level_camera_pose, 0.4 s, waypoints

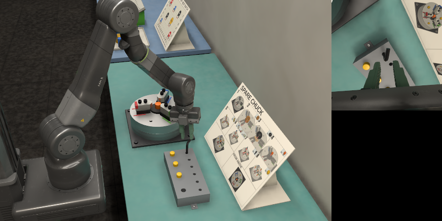R 81 921 1108, 10 99 -9, 96 -12 -25, 24. Base. Camera 1051, 0 59 81, 100 0 0
R520730527510599491596488475024 B500500500

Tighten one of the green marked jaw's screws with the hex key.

R522738526498600497587500451024
